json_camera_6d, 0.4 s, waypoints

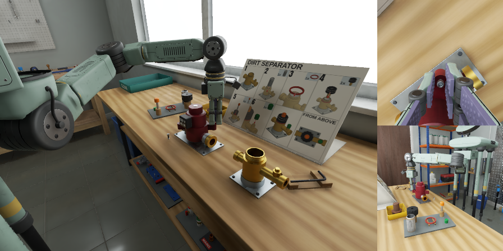R 99 -25 691, 7 89 45, -7 45 -89, 14. Base. Camera 390, -7 -89 -45
{"arm": {"position": [0.099, -0.025, 0.691], "rotation": [0.995, -0.027, -0.091, -0.069, 0.454, -0.888], "gripper": 0.014}, "base": [0.000, 0.000, 0.000]}

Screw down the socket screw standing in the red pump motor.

{"arm": {"position": [0.097, -0.027, 0.696], "rotation": [0.599, -0.399, 0.695, 0.798, 0.220, -0.561], "gripper": 0.014}, "base": [-0.001, 0.000, 0.000]}
